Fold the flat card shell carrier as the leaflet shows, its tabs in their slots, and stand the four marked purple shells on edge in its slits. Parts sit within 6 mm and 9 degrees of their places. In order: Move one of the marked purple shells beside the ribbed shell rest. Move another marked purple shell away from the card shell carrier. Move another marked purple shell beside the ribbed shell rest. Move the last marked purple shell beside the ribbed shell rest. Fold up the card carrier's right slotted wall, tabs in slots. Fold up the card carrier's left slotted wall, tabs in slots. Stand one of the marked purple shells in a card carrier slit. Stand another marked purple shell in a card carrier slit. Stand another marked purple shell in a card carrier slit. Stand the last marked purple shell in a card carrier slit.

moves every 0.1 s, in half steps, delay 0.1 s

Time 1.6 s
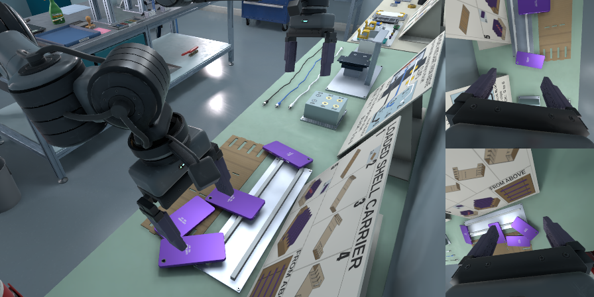C539 R485588324527596501437519425094e403540376 L544583429496595469437522574094e463540471

hold
B505501500
B517504500
B530506500
B536507500
B530506500
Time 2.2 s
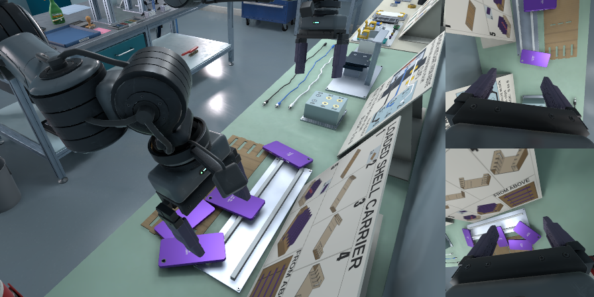C539 R493588321527596501437519425094e409540374 L552583425497595469437522574094e469540468

B515503500
hold
hold
hold
hold
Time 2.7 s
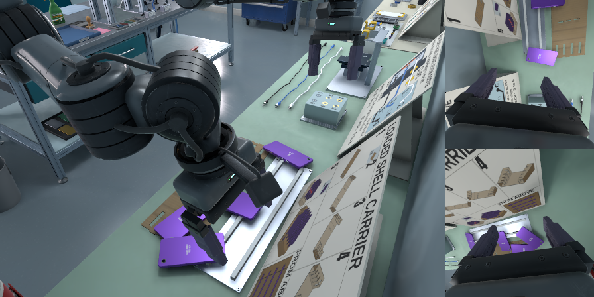C539 R498588318526596502437519425094e417540371 L558583423496595469437522574094e477540465

hold
hold
R494502503493502501486 L483502499505520493494
R488506505484504504500 L466504499509542486500
R480510511479506506500 L448510499515564481500
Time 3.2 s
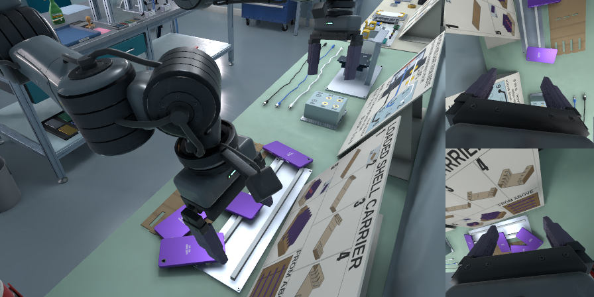C539 R498588319526597497436515425094e415540371 L556583423497596471446523581094e476541466

R480510511474508505500 L439510496516580477504
R477512513469506504500 L434512493516590477500
R471514519467504506500 L431514490518594478500
R469516523466504507500 L432514489516596479500
R469520526466502507500 L437516488515598481500
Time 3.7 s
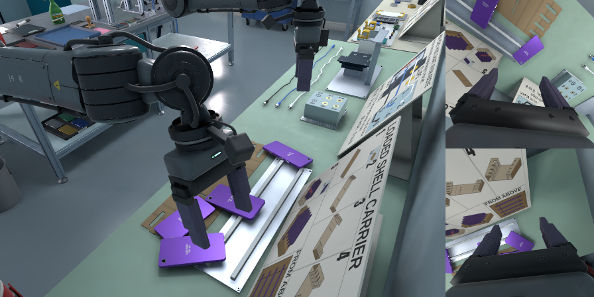C539 R491591323520593469431491428080e397544363 L538586421502599488526511596088e467547478

R466524526469496507500 L438518484513600482500
R468526527473492506500 L440520482513598485500
R469528529479488506500 L443520479512598486500
R469530529484484506500 L446522477510598485500
R472532529488478505500 L446526474509598483500
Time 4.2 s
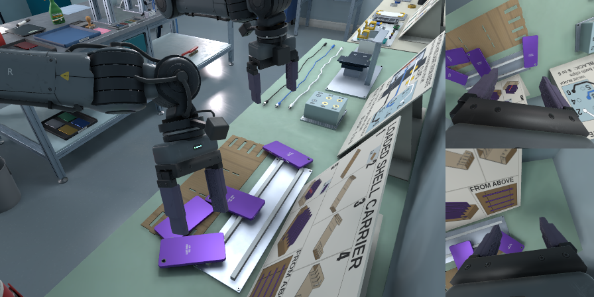C539 R482598330517583447437468429080e386536345 L522591416512599495594491534088e460550488

R475534529496474504500 L447528470509598483500
R478536529500468503500 L452530468511598482500
R478540529504464502500e473478474 L455532466508598479500
R482540528511460498500 L458532460508596476500
R485540531516456496500 L458534457508596473500
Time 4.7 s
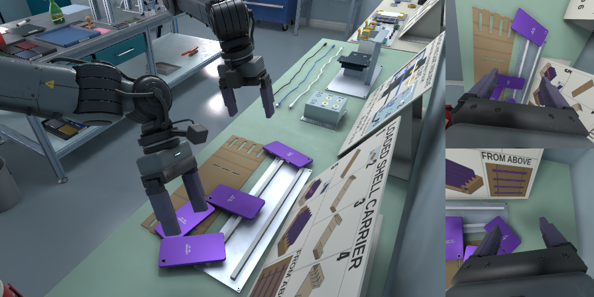C539 R476608338530582452460465415080e382529336 L508600407523597488578474443088e462550497

R489536524516458494500 L465536453507592469500
R492532521516462491500 L468538454507588466500e613454501
R494526517516466491500 L472542455508582462500e593456482
R494522514515470489500 L473542454507578458500e566464466
R495518513513474491500 L478542452509572454500e549468447
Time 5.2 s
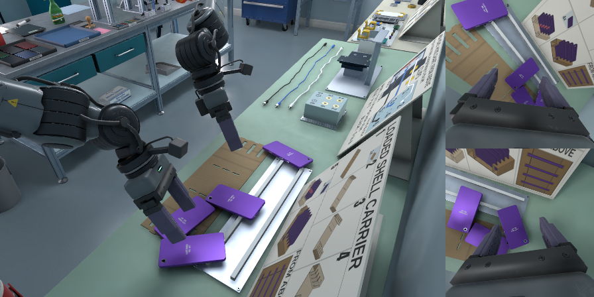C539 R473617344549585479492480402080e375523330 L498611395537588471499469405088e488541499

R497516514512478492500 L483540450509564451500e541466421
R498512507510482490500 L490534454509554454500
R497510506509486492500 L494526464506542462500
R498506504506490495500 L495516477504526475500
L499506490
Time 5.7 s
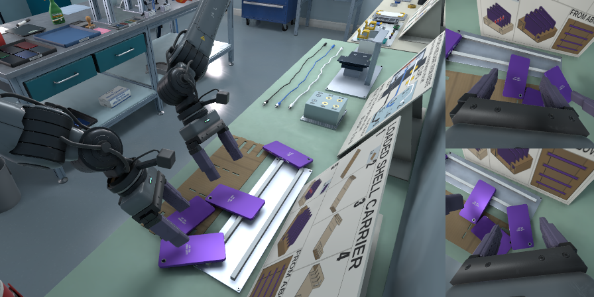C539 R472621347558581497509490401080e371521329 L494621383551573454441491420088e498532477

R500500500
hold
L499500501500500500500
R500500500
hold
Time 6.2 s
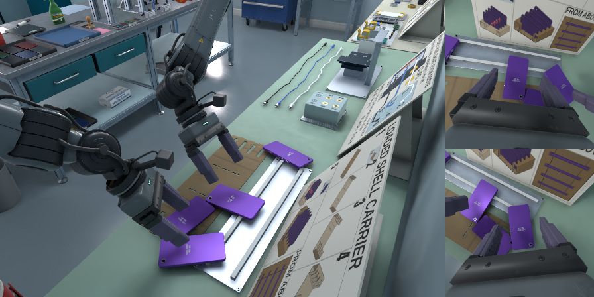C539 R472621347558581497509490401080e371521328 L494621383552572454441492420088e498532477

R503508500501500501500 L503508497501500499500
R508522500503502500500 L505524493504498499500
R514534498506502497500 L507538490506498497500
R514542501507502499500 L509546489507498496500
R514542498507502499500 L509546489509498495500
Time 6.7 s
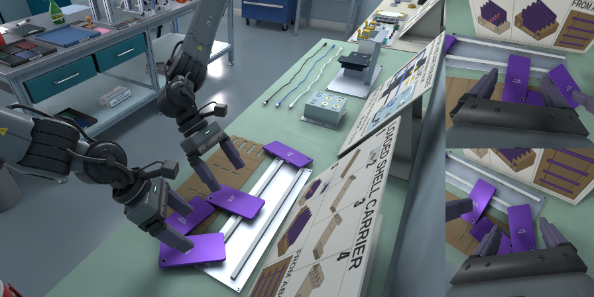C539 R474627346559581499508493401080e374523330 L495627382554573457441495419088e494534474

R513534499507500499500 L507536490507498496500
R507522499 L503524494504498499500
L501510499
hold
R500500500
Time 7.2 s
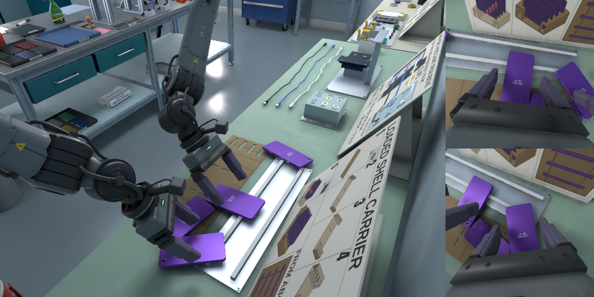C539 R476633346559581502508497400080e379527334 L496634380556573461443500418088e486536468

hold
R500504500 L501504499
R501514499 L501514499501500499500
R501520499 L501520499
R500522500501502499500 L501522499
R500522500 L503520497503500500500
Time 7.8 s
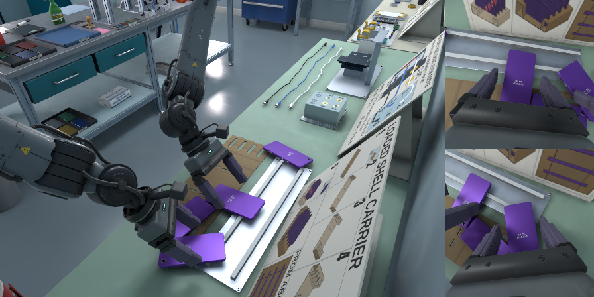C539 R477636346559581502508497400080e380528335 L497637379556573462443501418088e484537466

R501520499 L501520499
R501514499500500500475 L501514499501500499467
hold
hold
hold
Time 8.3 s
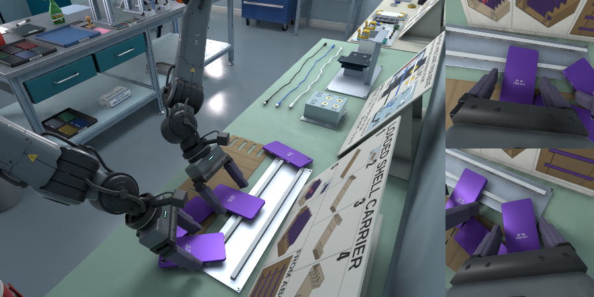C539 R477640346560580502507497400070e382530337 L497640379557573463443503418088e480538464

hold
hold
L501500499
hold
R501488501 L503488503
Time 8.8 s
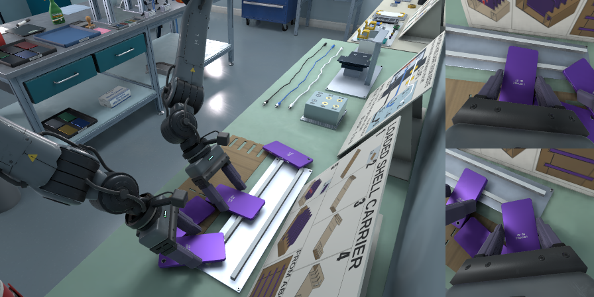C539 R477640346560580502507497400067e382530337 L497640379557573463443503418067e480538464

R504468502500502500500 L504468510
R519454509501510501500 L517456530500498503500
R543452523501520501500 L532456561
R565462541503532500500 L546468588503500503500
R579482550503540500500 L550486601503500503500
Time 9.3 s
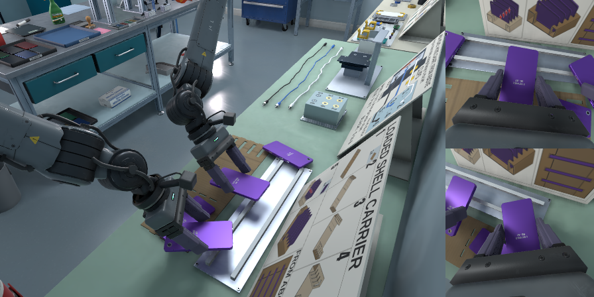C539 R483630349559581496496498400067e381529336 L502631389556574463443502418067e492535474

R583496551501544501500 L551496602501498504500
R584500550501544501500 L550500604503498506500
R579506547501542501500 L550502604
R571518541501538501500 L551502602501500504500
R553526533500530500500 L550502601503498506500
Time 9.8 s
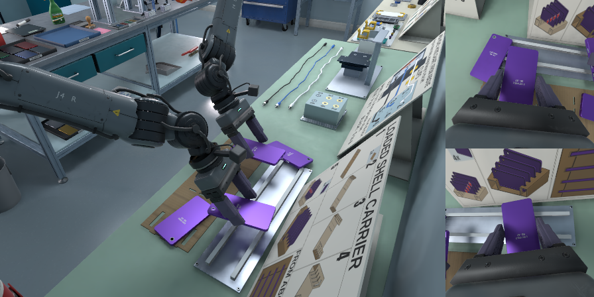C539 R505630363552582476457500410067e399539353 L516630417553577465444501417067e506528497

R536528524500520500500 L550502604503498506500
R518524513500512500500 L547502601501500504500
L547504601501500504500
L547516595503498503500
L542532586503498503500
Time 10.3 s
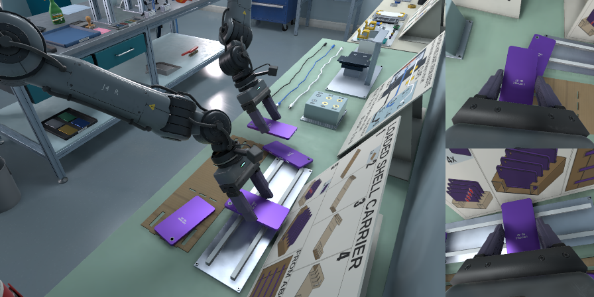C539 R512636367548582469445500417067e412541367 L529631446550580467445500417067e512518518

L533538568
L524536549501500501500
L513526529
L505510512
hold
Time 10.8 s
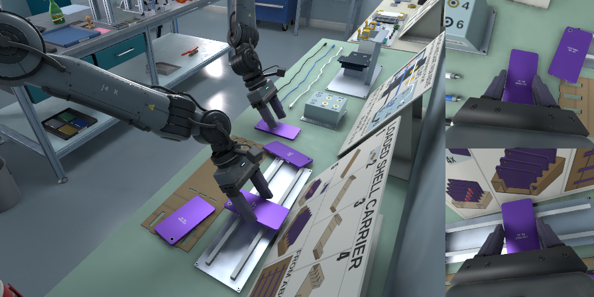C539 R512636367548582469445500416067e412541367 L536640460549582469445500416055e510517523

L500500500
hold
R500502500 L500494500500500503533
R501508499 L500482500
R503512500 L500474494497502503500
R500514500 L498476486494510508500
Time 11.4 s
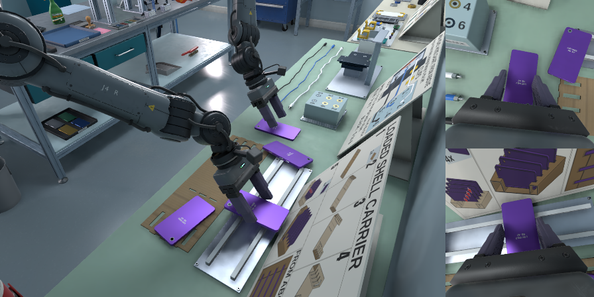C539 R512637367548582469445500416067e413541368 L536637460547582468445499416068e511515525

R499514499499500501500 L496476481492516512500
R500510500 L497472479490520515500
R500508500500500500515 L495470474487522515500
R500504500 L495468472485522516500
R499494499 L494468470487522518500
